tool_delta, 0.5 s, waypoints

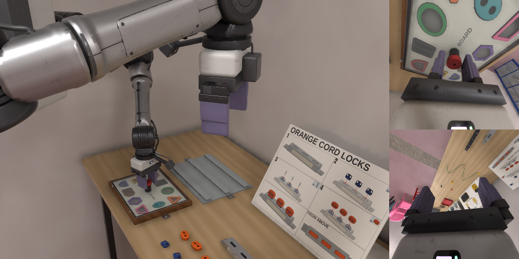R 43 219 549, 0 100 0, 36 0 93, 94. L -183 720 1166, 0 100 0, -64 0 -77, 37. Base. Camera 778, -1 41 91, 100 2 0

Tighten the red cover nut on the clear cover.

R500500500 L499501424500500500557 B500500500
